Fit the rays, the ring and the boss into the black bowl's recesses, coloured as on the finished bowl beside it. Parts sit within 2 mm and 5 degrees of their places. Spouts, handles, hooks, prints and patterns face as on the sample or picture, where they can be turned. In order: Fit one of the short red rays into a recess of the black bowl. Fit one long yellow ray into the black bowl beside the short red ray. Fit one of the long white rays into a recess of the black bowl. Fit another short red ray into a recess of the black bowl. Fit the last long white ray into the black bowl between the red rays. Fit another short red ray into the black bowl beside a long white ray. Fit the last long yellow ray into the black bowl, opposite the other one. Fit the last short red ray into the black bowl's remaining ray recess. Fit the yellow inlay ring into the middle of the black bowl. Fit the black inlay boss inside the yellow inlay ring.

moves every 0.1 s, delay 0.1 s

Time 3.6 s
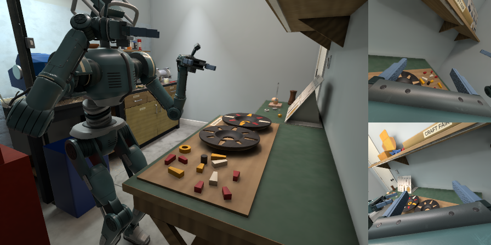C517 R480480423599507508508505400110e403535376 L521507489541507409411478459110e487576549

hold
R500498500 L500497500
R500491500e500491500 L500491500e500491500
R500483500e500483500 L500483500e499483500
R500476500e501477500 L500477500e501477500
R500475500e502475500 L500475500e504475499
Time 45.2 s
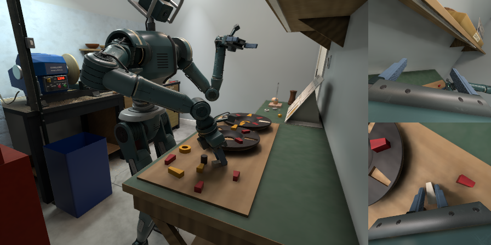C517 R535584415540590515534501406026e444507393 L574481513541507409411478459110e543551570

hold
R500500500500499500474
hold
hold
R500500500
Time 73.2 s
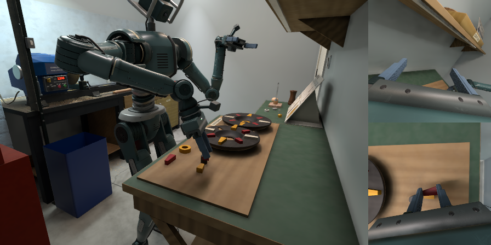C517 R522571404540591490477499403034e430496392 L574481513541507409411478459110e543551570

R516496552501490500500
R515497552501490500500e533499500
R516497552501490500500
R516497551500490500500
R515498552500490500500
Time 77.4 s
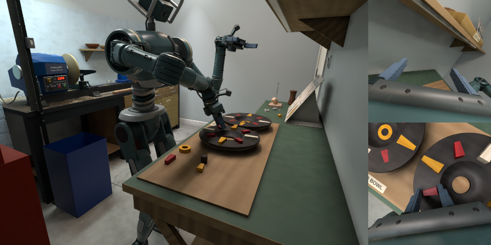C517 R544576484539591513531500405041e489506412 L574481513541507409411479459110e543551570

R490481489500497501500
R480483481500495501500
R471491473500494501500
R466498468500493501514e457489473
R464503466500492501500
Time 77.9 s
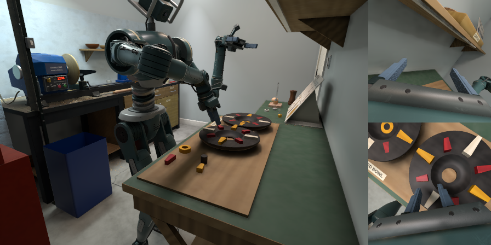C517 R534569475537592515538500407041e480501404 L574481513540507409411478459110e543551570

R464505466499492501500
R464506466499492501500
R465507466499492501500
R465509466499492502500e446493491
R466510467499492502500
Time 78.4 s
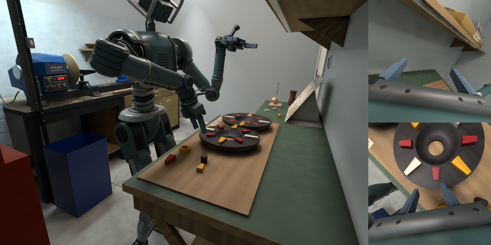C517 R516571456533592520551500414055e451498393 L574481513540507409411478459110e543551570

R468512470499492501500
R473514475500493501500
R483513484500496501500
R492510492499498501500
R498505497
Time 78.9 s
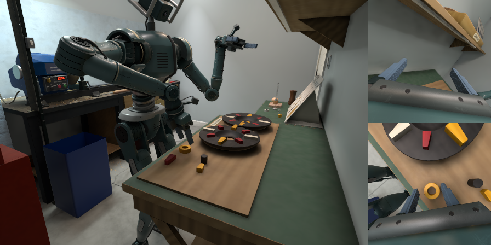C517 R503578443529593523560501420055e429497392 L574481513541507409411479459110e542551570

hold
hold
R500506500
R500512499
R500513499
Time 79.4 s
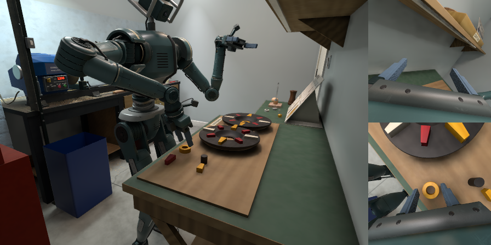C517 R503580443528593522561501421055e429497392 L574481513541507409411478459110e542551570

R500511499
R500508500
R500504500
hold
hold
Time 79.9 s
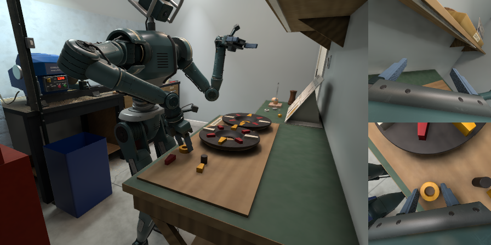C517 R503584443528593522561501421055e431499392 L574481513541507409411479459110e542551570

R500500500500500500460
R500500500500500500460
R500500500500500500460
R500500500500500500490
R500499500500500500490
R500493500500500500490
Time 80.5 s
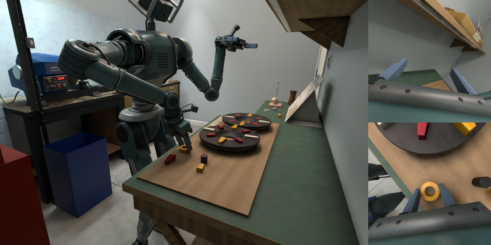C517 R503584442528593522561501421047e431499392 L574481513541507409411478459110e542551570

R501485501
R505475502500503500500
R511469505501506500500e505489499
R524469510501509500500e522489498
R536475515500510500500e541493498
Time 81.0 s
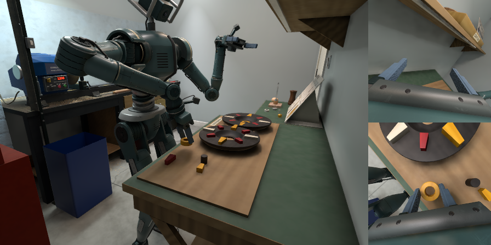C517 R505575443529593521557501418047e430496392 L574481513541507409411479459110e543551570

R544484519500511500500e554494500
R546491520500511499500
R547495520500511499500
R546499520500512500500
R546503519500512500500
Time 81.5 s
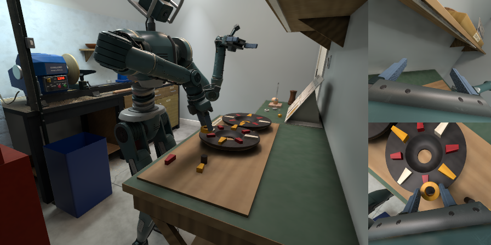C517 R527567453533593515540500408047e457494394 L574481513541507409411478459110e543551570

R545507519500511499500
R540514517500510499500
R532520513500510499500e534511520
R519521507500507499500e520509513
R507516502500504500500e508508506
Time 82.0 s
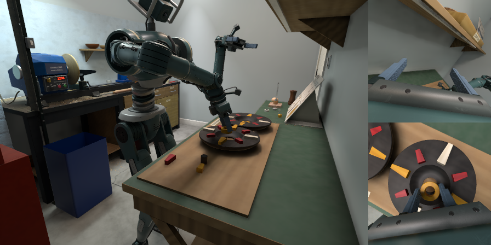C517 R548572463535593508520500402047e481499404 L574481513541507409411479459110e543551570

R501509499e502506502
hold
hold
hold
R499503500499500500500
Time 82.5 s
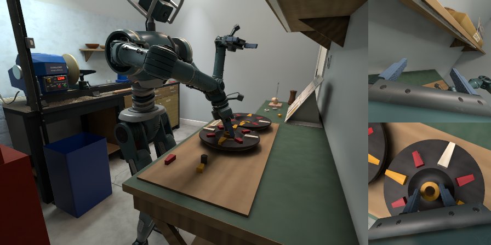C517 R551577464536593506516500401047e483501406 L574481513541507409411478459110e543551570

R498506500
R499507500
R500507499
R500512500
R499516500
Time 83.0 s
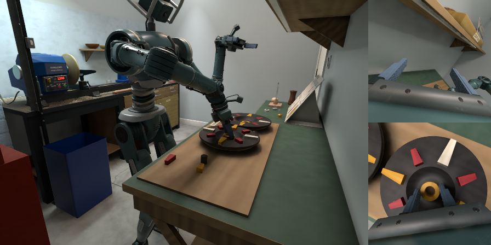C517 R550579464536593506516500401047e484502407 L574481513541507409411478459110e543551570

R499515500
hold
R499506500
R499502500
R499501500
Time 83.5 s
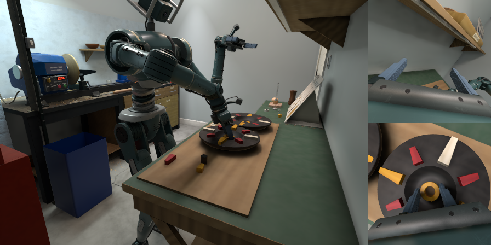C517 R550581464537593506517499401047e483504407 L574481513541507409411479459110e543552570

R499501500500500501500
hold
hold
R499501500500500501510
R499501500500500501507
hold
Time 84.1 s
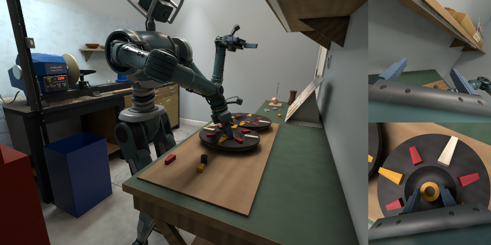C517 R550581464536593505517499401052e484504407 L574481513541507409411478459110e543551570

hold
R501498500
R501491500
R500483498
R494475491500501499500
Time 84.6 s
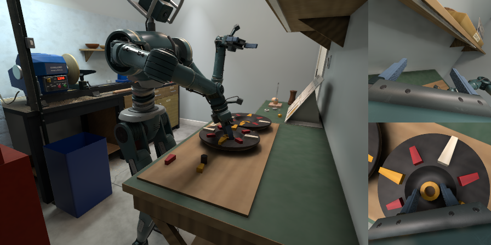C517 R550580464535593506517500401054e484503407 L574481513541507409411478459110e543551570

R488472482500503499500
R479478469500505499500e468484481
R472489459500505499477e456489478
R469497454501505499500e449493479
R468502453501506499500
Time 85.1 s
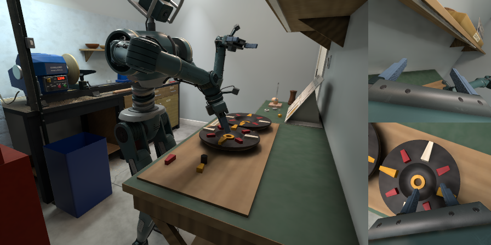C517 R542569451537593503511499401050e470496398 L574481513540507409411478459110e543551570

R468505453500506500500
R468507454499505500500
R470509456500505499500
R473512460500505499500
R481513472
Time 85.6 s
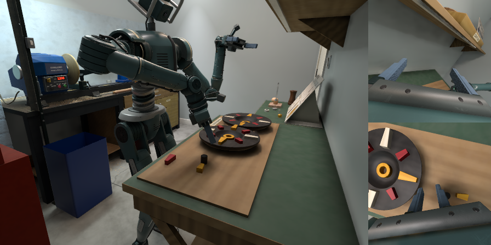C517 R526571426539592500501500400031e441496391 L574481513540507409411478459110e543551570

R490512484499502500500
R496508493
hold
hold
hold
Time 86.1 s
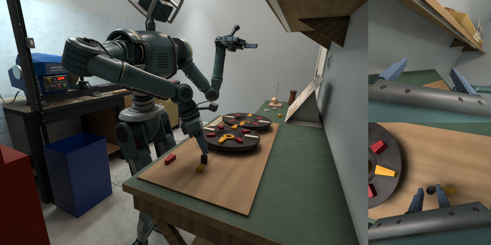C517 R521576418540592498497499400031e433498392 L574481513541507409411478459110e543551570

R500506500
R500511500e506501500
R499513500
R500511500
R500508500
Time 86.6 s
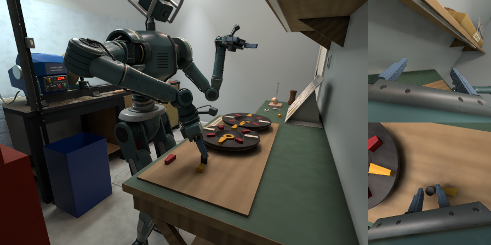C517 R520580418540592498497499400031e435498392 L574481513541507409411479459110e543551570

R500504500
hold
hold
R500500500500501500469
hold
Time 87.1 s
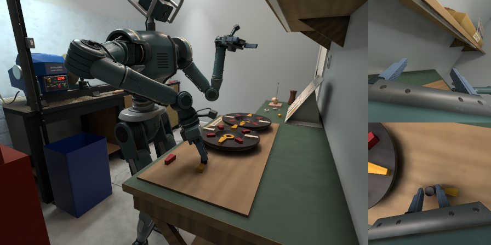C517 R520582418540592498497499400031e435499392 L574481513541507409411479459110e543551570

hold
hold
R500499500
R500493500
R501485501
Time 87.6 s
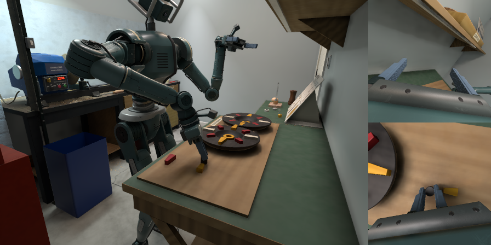C517 R520582418539592498496499400022e436499392 L574481513541507409411478459110e543551570

R504477506
R509471513
R518472525501500500500e521491499
R524478535e536492500
R528484540e544494502
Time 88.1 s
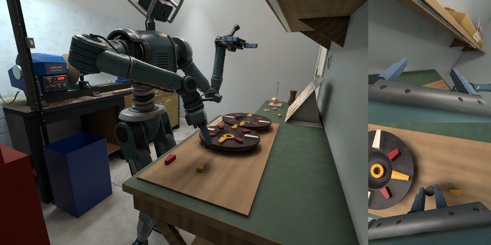C517 R525569425540592499496500400022e438496391 L574481513541507409411479459110e542551570

R529488541
R529491541
R529494542
R529497542e550500517
R528501541e547502520
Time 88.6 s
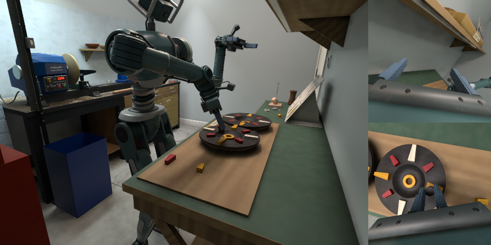C517 R540563448539592498496500400022e464494396 L574481513541507409411479459110e543551570

R525509537e542508522
R521516531e534511520 Le500500500
R513518519
R505515507
R501508501
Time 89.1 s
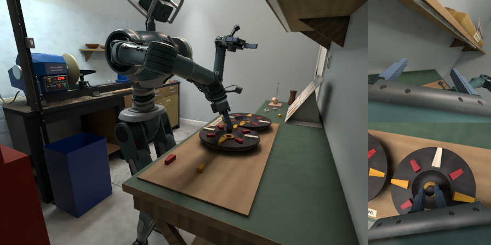C517 R550570463540592498496500400022e484498406 L574481513541507409411478459110e543552570

hold
hold
hold
R499503500
R499506500499500501500
R499507500
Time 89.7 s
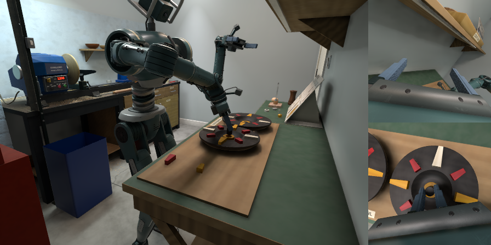C517 R550572464540592498496500400022e484500407 L574481513541507409411479459110e543551570

R500507500
R500509500
R500512500
R499517500
R499521500
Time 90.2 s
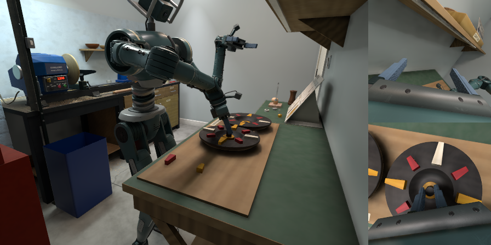C517 R550576464539592497496499400022e485502407 L574481513541507409411479459110e543551570

R499517500
R499512500
R499508500
R499503500
R499502500
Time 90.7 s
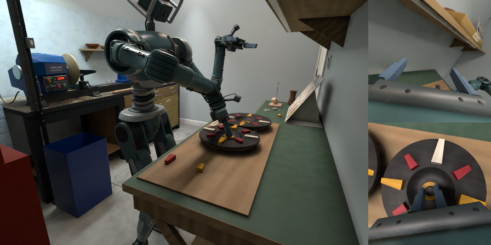C517 R550578464541591497496499400022e484504407 L574481513541507409411479459110e543552570

hold
hold
R499502500500500501510
R499502500500500501507
hold
